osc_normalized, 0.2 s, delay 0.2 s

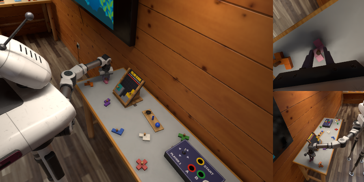R 843 371 28, 9 15 -98, 86 -50 0, 32. Base. Camera 38 -605 1006, 59 46 -66, 66 -74 8

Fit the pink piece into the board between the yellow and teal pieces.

[0.000, 0.000, 0.000, 0.000, 0.000, 0.000, 1.00, 0.000, 0.000, 0.000]
